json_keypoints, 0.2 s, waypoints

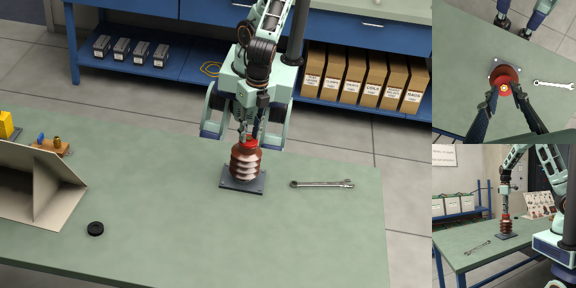R 462 77 193, 1 0 -100, -67 74 -1, 33. Base. Camera 1736 218 1205, -75 -14 -64, -25 97 8
{"arm": {"points": [460.9, 76.9, 313.0, 480.1, 57.7, 193.1, 444.8, 96.9, 192.8]}, "base": [0.0, 0.0, 0.000]}

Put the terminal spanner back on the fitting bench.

{"arm": {"points": [460.4, 78.8, 319.0, 479.7, 59.7, 199.1, 444.2, 98.7, 198.8]}, "base": [0.2, 0.0, 0.000]}
